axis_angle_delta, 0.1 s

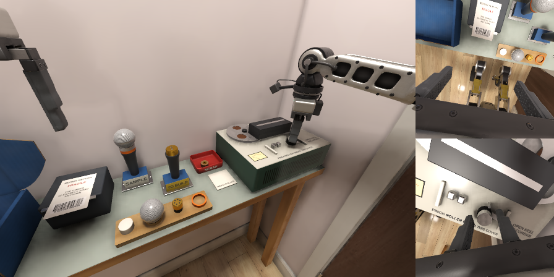R 422 -453 895, 0 0 -100, 64 -77 0, 40. L 381 132 1049, 0 0 -100, 0 -100 0, 110. Base. Camera 123 -35 1134, 80 -34 -50, -39 -92 0

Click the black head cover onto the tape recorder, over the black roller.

right position: 0.0 0.0 0.2; rotation: -0.36 -0.03 0.93 0.1
base: 0.0 0.0 0.0
